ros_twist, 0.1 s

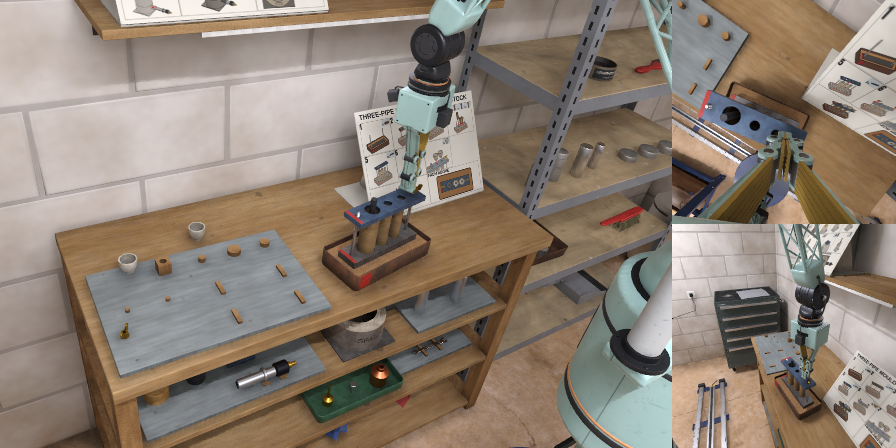R 612 179 206, -1 -1 -100, 43 -90 0, 0. Camera -273 1015 947, 65 -47 -59, -51 -85 11

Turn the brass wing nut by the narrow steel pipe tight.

twist: {linear: {x: 0.068, y: -0.040, z: -0.003}, angular: {x: 0.00, y: 0.00, z: 0.00}}
gripper: {position: 0.000}
